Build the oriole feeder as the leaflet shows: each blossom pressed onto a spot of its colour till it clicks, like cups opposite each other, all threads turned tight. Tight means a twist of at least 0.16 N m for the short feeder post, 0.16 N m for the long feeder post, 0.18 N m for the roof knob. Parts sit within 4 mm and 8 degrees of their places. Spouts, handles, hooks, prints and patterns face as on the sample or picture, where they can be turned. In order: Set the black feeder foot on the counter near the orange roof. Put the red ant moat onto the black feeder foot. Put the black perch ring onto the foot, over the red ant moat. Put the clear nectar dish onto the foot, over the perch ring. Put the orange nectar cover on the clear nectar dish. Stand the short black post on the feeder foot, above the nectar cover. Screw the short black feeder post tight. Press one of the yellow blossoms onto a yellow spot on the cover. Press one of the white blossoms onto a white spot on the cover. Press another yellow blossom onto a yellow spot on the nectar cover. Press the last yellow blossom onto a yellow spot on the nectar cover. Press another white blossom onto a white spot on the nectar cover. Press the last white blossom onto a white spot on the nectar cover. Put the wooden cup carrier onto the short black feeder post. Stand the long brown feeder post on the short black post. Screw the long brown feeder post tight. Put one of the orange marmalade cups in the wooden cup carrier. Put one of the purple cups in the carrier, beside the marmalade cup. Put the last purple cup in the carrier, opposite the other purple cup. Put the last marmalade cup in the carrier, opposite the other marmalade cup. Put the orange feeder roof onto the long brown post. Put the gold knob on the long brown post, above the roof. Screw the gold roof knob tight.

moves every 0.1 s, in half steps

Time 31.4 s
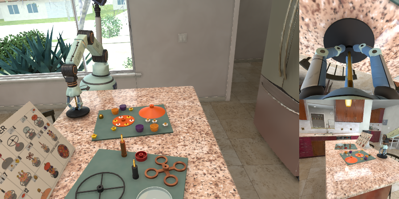C524 R373650575500600498492498400024t500481646i517510646m483510646e384553653

R505482582
R504484580
R504484580
R504484580
R504486580
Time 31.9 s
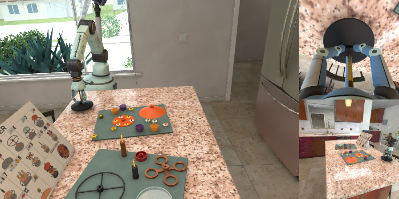C524 R374649597500600498492498400024t500481646i517510646m483510646e386537666

R510486578
R522486577
R534486569
R544488554
R548488538
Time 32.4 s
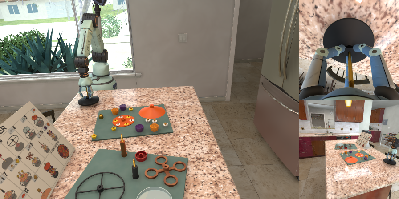C524 R382649615500600498492498400024t500481646i517510646m483510646e391528678

R540486524
R527486513
R512488507
R505488503
hold
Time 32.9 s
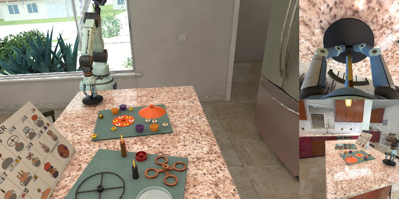C524 R387649617500600498492498400024t500481646i518510646m483510646e394526681

hold
hold
hold
B502500500
B507500500
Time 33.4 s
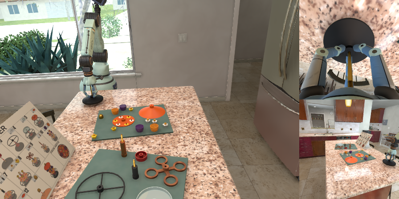C524 R388649617500600498492498400024t500481646i517510646m483510646e394526680

B514500500
B521500500
B529501500
B536501500
B541501500
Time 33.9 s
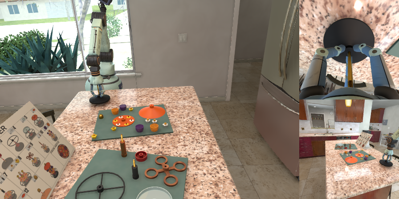C524 R402649617500600498492498400024t500481646i517510646m483510646e407526680

B547500500
B553500500
B558501500
B561501500
B564501500
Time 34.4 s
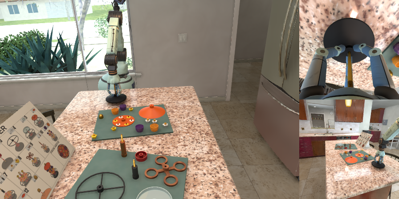C524 R433649617500600498492498400024t500481646i517510646m483510646e436526680

B568501500
B570501500
B571501500
B571501500
B571501500
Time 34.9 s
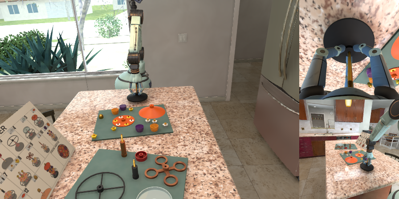C524 R472649616500600498492498400024t500481646i518510646m483510646e475526679

B569501500
B568501500
B566501500
B562501501
B558501501
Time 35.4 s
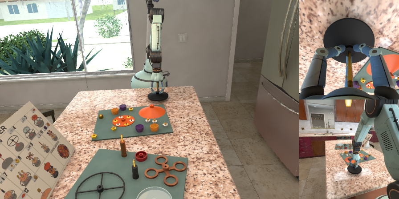C524 R509649616500600498492498400024t500481646i518510646m483510646e511526679

B554501500
B549501499
B543500500
B536500500
B530500500
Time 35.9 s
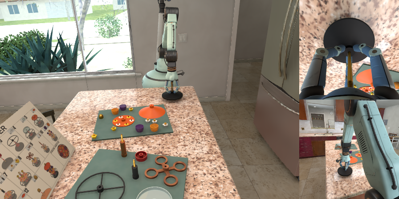C524 R533649615500600498492498400024t500481646i518510646m483510646e537526679

B523501500
B516501500
B509500500
hold
hold
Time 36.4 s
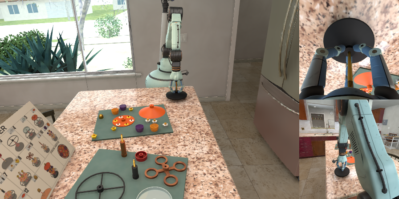C524 R539649615500600498492498400024t500481646i518510646m483510646e545526679

hold
hold
hold
hold
hold
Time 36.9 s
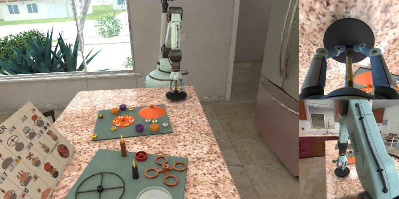C524 R538649615500600498492498400024t500481646i518510646m483510646e545526679

R500488492
R502488479
R505490459
R506494446
R506494440
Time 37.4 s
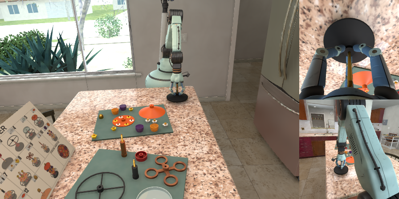C524 R539650605500600499492499400024t500481646i518510646m483510646e545530673

R506492440
R505494451
R502498464
R501500483
R501500496
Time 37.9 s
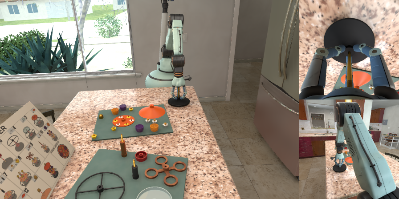C524 R540653595500600499492499400024t500481646i518510646m483510646e545537665

R501498502
R499496502
R499494502
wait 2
R501504502t500512494i484491491m516491491
R501502502t500499500i499500500m501500500
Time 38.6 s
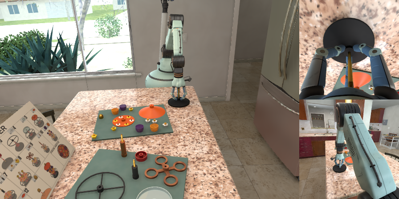C524 R540653595500600498492498400024t500480646i518510646m482510646e545538664

R501500502t500498500i502501500m498501500
Rt500496500i503502500m497502500
Rt500490500i509505500m491505500
R501500502t500478500i520512500m480511500
R501496502i516510500m483509500
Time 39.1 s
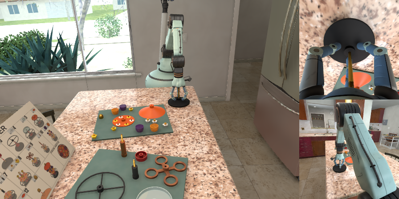C524 R540653595500600498492498400056t500463646i531518646m469518646e545538664

R500492500t500488500i510506500m489506500
R500488500
R500478500
R500454500
R500430500
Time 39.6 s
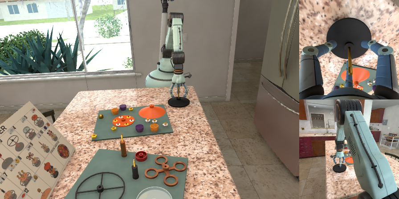C524 R540645595500600498492498400070t500456646i537521646m462522646e545535667

R500414500
R501412498
R509430489502496499500
R518448476502490499500
R529456463502484501500
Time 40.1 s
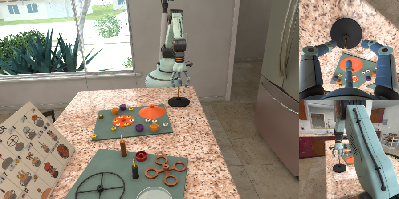C524 R543626592500600499497499400070t500456646i537521646m462522646e545530673

R536456457502480501500
R529466463502484501500
R520478474502490499500
R509490487
R501496498500498500500
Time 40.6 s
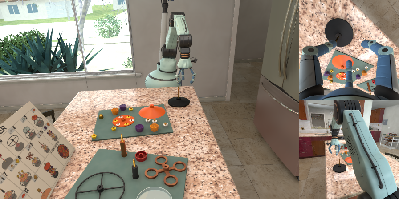C524 R549619585500600501508501400070t500456646i537521646m462522646e547535668

hold
hold
hold
B508501500
B522503500
B536505500
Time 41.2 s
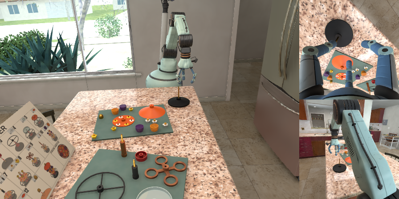C524 R551619585500600501508501400070t500456646i537521646m462522646e551534669

R513500501 B548506500
B556506500
B557507500
B554507500
B546506500
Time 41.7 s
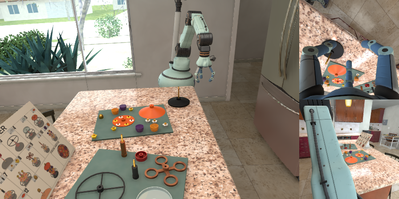C524 R582619588499600501508501400070t500456646i537521646m462522646e580534671

B534504500
B520502500
R491500498499500498500 B507500499
B501500495
B503500488
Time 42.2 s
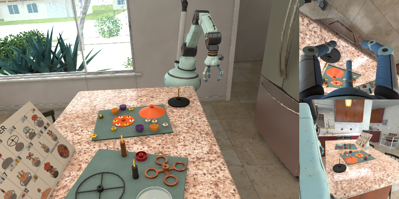C524 R591619589500600500507500400070t500456646i537521646m462522646e590534672

B508500481
R506500500 B512500474
B515500468
B518499462
B520499456
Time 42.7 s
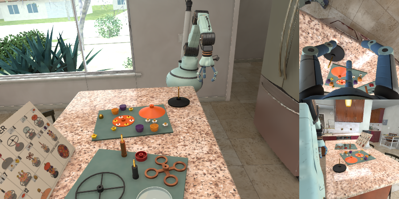C524 R582619588500600500497500400070t500456646i537521646m462522646e590534671

B523499450
B525499444
B527499439
B529498436
B531498431
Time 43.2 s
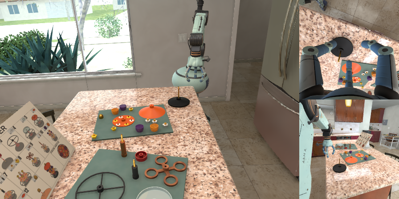C524 R564619590500600500475500403070t500456646i537521646m462522646e590534670

B532498428
B534497423
B535497421
B536497418
B537497417
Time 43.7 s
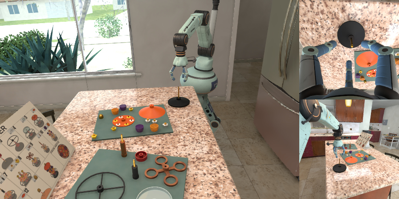C524 R542619599500600500448500414070t500456646i537521646m462522646e589534667

B537497417
B538497415
B537497416
B536498417
B536498419
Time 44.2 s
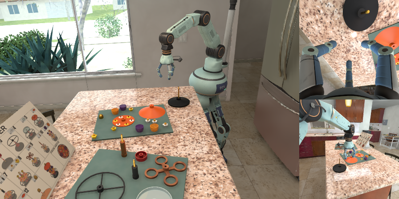C524 R522619614500600500424500435070t500456646i537521646m462522646e588534665

B536497419
B535497421
B534498425
B532498428
B530498433
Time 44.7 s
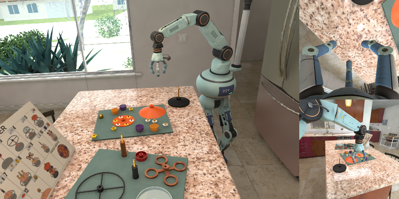C524 R508619634500600500408500460070t500456646i537521646m462522646e587534663

B528498437
B526499441
B524499446
B521499453
B519499458
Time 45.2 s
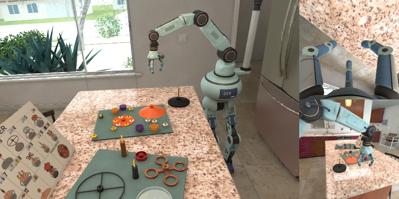C524 R503619651500600500402500480070t500456646i537521646m462522646e585534662

B516499464
B513500471
B510500477
B507500484
B504500491
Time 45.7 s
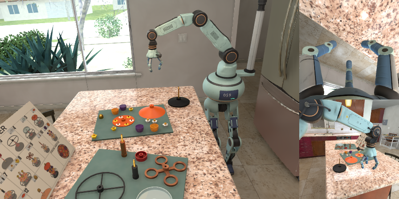C524 R501619659500600500400500491070t500456646i537521646m462522646e584534662

hold
hold
hold
B502500500
B507500499
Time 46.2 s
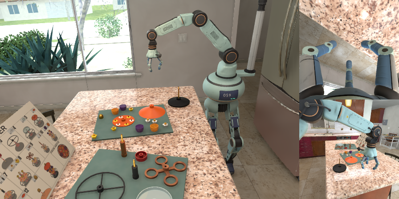C524 R501619660500600500400500491070t500456646i537521646m462522646e584534662

B513500499
B519499500
B525499500
B531499500
B536499500
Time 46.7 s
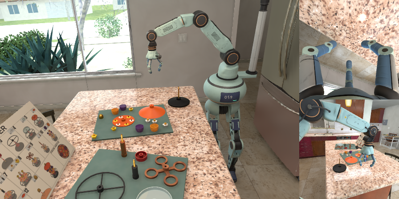C524 R500619649500600500400500491070t500456646i537521646m462522646e584534651

B541499500
B544499500
B549499500
B553499500
B558498499
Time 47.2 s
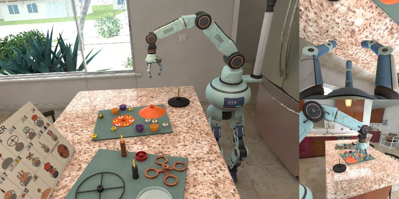C524 R499619624500600500400500491070t500456646i537521646m462522646e583534625

B561498499
B565498500
B566498500
B569498500
B570498500
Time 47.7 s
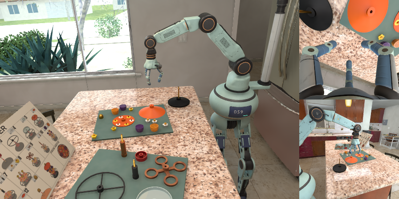C524 R497619588500600500400500492070t500456646i537521646m462522646e581534590

B571498500
B572498499
B573498499
B573498500
B574498500
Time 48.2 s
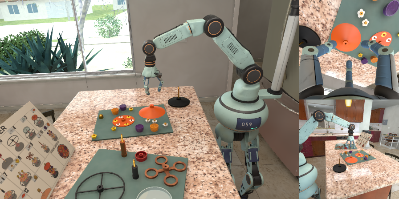C524 R495619548500600500400500492070t500456646i537521646m462522646e579534550

B571498500
B570498500
B568499500
B566499500
B563498499
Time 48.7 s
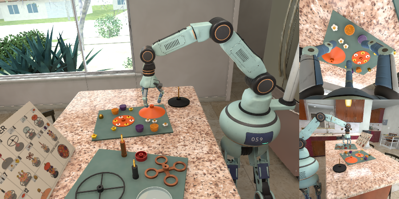C524 R494619510500600500400500492070t500456646i537521646m462522646e577534512

B560498499
B556498500
B552499500
B548499500
B543499500
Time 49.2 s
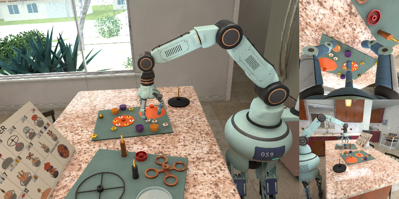C524 R492619480500600500400500492070t500456646i537521646m462522646e576534482

B538499500
B533499500
B528499500
B523499500
B517500500
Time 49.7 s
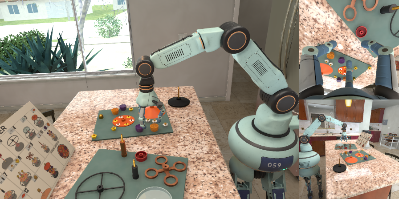C524 R491619462500600500400500492070t500456646i537521646m462522646e575534464

B511500500
hold
hold
hold
hold
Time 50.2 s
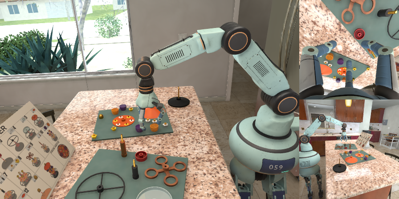C524 R491619460500600500400500492070t500456646i537521646m462522646e574534462

hold
hold
hold
R495514497t500502500i499500500m501499500
R487534491500498500500t500503500i496498500m504498500
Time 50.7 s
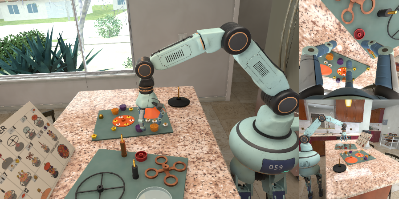C524 R491620460500600500400500492070t500457646i537521646m462521646e574535462

R477558484500496500500t500500501i499500500m501500500
R469576478500496500500t500504500i494496499m506497499
R466584476500496500500t500499500i501500500m499500500
R468582476500494500500
R476564482t500498500i503502501
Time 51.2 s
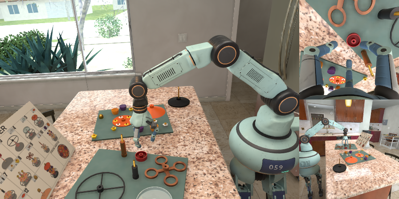C524 R483640454501600500401501488065t500458646i534520646m465520646e563547459

R484542488
R492520494m500501500
R498506499
hold
hold
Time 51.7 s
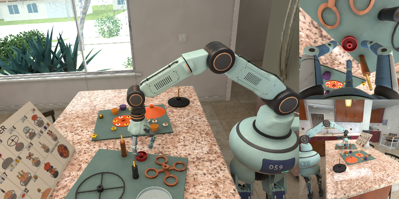C524 R481646452501600500401501487068t500458646i536521647m464521646e560551458

hold
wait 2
R500514500
R498528501501498502500
R499538502
R499540502
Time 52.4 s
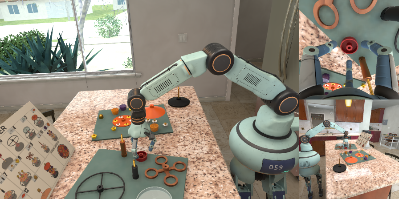C524 R480651453500600501401500486068t500458646i536521647m464521646e559552458

R500536500
R500526500
R500512500
hold
R500500500
hold
Rt500506500i495497500m505497500
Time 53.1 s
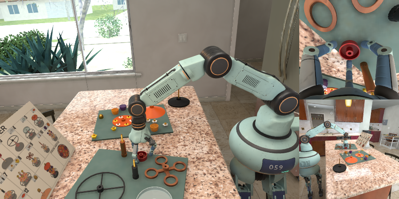C524 R480656453500600501401500486068t500458646i536521647m464521646e558555458

Rt500503500i498499499m501499500
Rt500505499i493496498m507496499
Rt500504500i496497500m503498500
Rt500504500m504498500
Rt500504501i497498501m503498501
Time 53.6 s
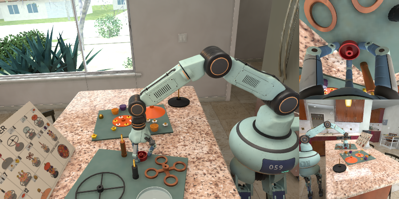C524 R480656453500600501401500486054t500465646i530517646m470518646e558555458

Rt500504500i496498500m503498500
Rt500501500i498499500m501499500
Rt500507498i490495497m509495497
Rt500513495i483490493m517490493
Rt500516494i480488491m520488491
hold
Rt500514495m519489492
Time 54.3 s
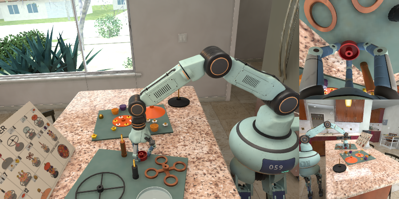C524 R480656453500600501401500486047t500468646i527515646m472516646e558555458

R500496500
R500492500
R502486506500502500500
R506482515500504500500
R517476539500508500500
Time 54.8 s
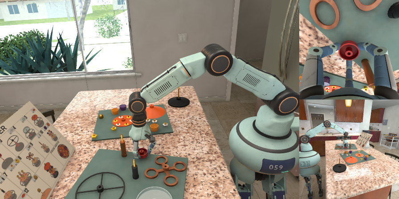C524 R481653455500600501401500488047t500468646i527515646m472516646e559553458

R528472563500512500500
R536472581500516500500
R539476593499518498500
R539480595499520498500
R539480595500520500500
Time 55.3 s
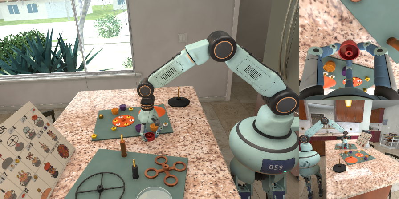C524 R491647479500600500400500505047t500468646i527515646m472516646e566543469

R539478595500520500500
R542478596502520499500
R542480596502518499500
R539480595502518499500
R539480595499520498500
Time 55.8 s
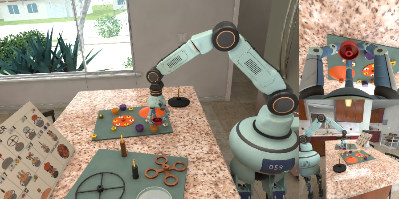C524 R502641505499600500403499523047t500468646i527515646m472516646e573535480

R540480597499520498500
R541480594502518499500
R541480592502518499500
R539480593502520499500
R540480597502520499500
